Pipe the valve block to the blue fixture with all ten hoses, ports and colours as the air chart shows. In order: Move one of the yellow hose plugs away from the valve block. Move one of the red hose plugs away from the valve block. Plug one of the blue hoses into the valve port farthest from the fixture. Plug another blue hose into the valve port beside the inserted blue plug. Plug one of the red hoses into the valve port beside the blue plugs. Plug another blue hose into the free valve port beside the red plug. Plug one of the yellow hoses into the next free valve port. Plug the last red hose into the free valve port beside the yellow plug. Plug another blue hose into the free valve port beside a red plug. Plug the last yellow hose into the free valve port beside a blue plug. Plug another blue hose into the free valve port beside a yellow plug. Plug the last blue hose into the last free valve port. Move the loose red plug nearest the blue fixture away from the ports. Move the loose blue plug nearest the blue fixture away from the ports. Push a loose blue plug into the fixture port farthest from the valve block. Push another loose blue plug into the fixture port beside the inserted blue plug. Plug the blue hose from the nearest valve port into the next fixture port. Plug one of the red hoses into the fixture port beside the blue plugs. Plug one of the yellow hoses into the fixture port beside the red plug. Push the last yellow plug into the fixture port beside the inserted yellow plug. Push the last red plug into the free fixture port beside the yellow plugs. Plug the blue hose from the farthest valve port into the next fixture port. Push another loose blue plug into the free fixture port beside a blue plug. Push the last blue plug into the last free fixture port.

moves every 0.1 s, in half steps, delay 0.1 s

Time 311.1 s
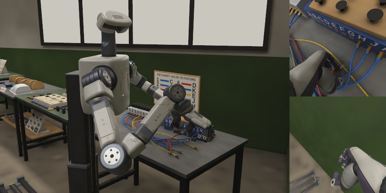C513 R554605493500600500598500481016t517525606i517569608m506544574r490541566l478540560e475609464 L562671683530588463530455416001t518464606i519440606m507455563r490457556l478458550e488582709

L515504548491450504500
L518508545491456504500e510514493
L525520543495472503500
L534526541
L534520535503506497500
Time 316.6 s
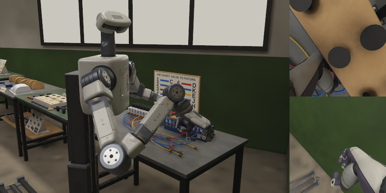C513 R554605492500600500598500481016t517525606i517569608m506544574r490541566l478540560e475609464 L579675705561562451546422458000t513463604i518440607m507455563r490457556l478458550e486596702

L513494506542492551500e580504475
L512494508508496515500e523514486
L508494509466500467500e456516502
L505494512490506483500
L505498512539512525500t507479486
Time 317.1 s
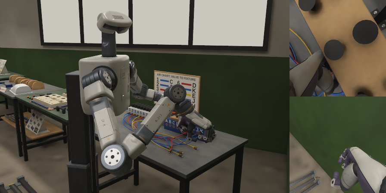C513 R554605492500600500598500481016t517525606i517569608m506544574r490541566l478540560e475609464 L579675705557569455555428457000t513462604i518440607m507455563r490457556l478458550e489598700

L507500510523510508500
L508500509474506466500
L507500512465506461500t507478485
hold
hold
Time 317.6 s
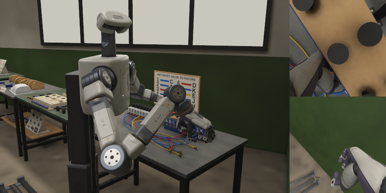C513 R554605492500600500598500481016t517525606i517569608m506544574r490541566l478540560e475609464 L579675706561563453545423455000t514463604i518440607m507455563r490457556l478458550e485598701

hold
L503498505501504498500
L498498499501506496500
L493498496
L491498493501506498500
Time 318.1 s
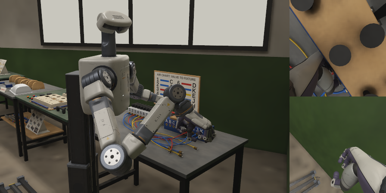C513 R554605492500600500598500481016t517525606i517569608m506544574r490541566l478540560e475609464 L579675705563562452543422455000t514463604i518440607m507455563r490457556l478458550e483598701

L491498493
hold
hold
hold
L499500502503500505500
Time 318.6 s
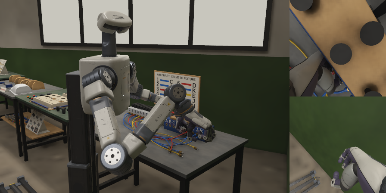C513 R554605493500600500598500481016t517525606i517569608m506544574r490541566l478540560e475609464 L579675705562561451541421454001t516463605i518440607m507455563r490457556l478458550e482597702

L504500507506498510500
L508498509512498516500
L508498509517500519500
L505498505517502513500
L499498502511504505500t504482490i504519488
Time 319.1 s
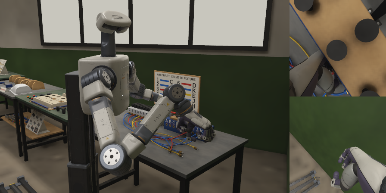C513 R554605492500600500598500481016t517525606i517569608m506544574r490541566l478540560e475609464 L579676705556571457549430449000t515463604i518440607m507455563r490457556l478458550e487597701

L498498501t501494497i501507497
Lt500501500i500499500
L500498500t500503501i500497500
Lt500505501i500495500
Lt500511502i499492499m500501505r500502504l500502504
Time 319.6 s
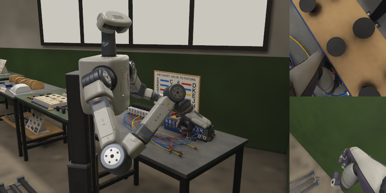C513 R554605493500600500598500481016t517525606i517569608m506544574r490541566l478540560e475609464 L579676705554574460550433445003t515465605i518438608m507455563r490457556l478458550e488596702

Lt502510502i499493499m500501506r500501504l500501503
Lt502505500i499496500m500500507r500502507l501502506
Lm500500506l500501502
L499498502i500501500m500500505r500500504l501502503
L497494503i500501500r500500502l501501503
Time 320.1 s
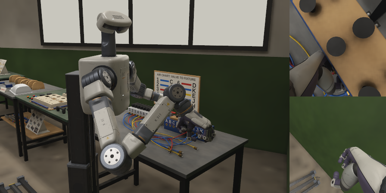C513 R554605493500600500598500481016t517525606i517569608m506544574r490541566l478540560e475609464 L579676705554574459550433445017t517475606i517430608m507456570r490459562l478460556e488596702

L484482506502502501500m500500502r500500502l501500504
L470468504504506501500r500500502l500500502
L467464491508518500500r500500502l500500501
L473466478513530499500e479448529
L478468467519542499500
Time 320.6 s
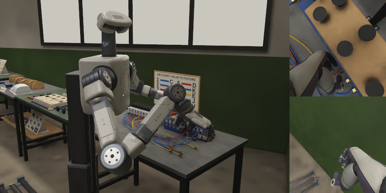C513 R554605493500600500598500481016t517525606i517569608m506544574r490541566l478540560e475609464 L574670706551575459547435440016t517474606i517431608m507456574r490459565l479461559e483590706

L481470457523548498500
L479474448524550496500
L477478443522550496500
L473488432523550498500
L471498419523550498500
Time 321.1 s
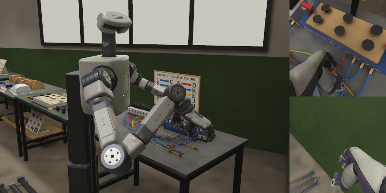C513 R554605493500600500598500481016t517525606i517569608m506544574r490541566l478540560e475609464 L567663694535583457514450415016t517474606i517431608m507456574r490459566l479461559e480577712

L471506411524548496500
L468512406524550496500
L467514403523550498500
L467514403523550498500
L469512404524550496500
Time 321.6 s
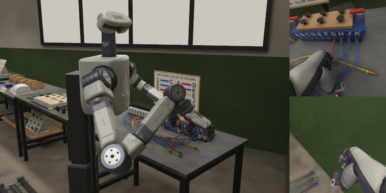C513 R554605493500600500598500481016t517525606i517569608m506544574r490541566l478540560e475609464 L558665670518592465471471409016t517474606i517431608m507456574r490459566l479461559e480582710

L468514401524550496500e504556472
L467514403524550496500
L467514403521550498500
L469512410521544498500
L474510422519538497500
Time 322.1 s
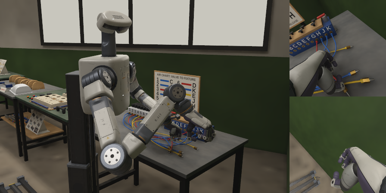C513 R554605493500600500598500481016t517525606i517569608m506544574r490541566l478540560e475609464 L549668645507598480431491428016t517474606i517431608m507456574r490459566l479461559e481597702

L478510438515532498500
L482508453511526499500
L491504474
L496502491500504500500
hold
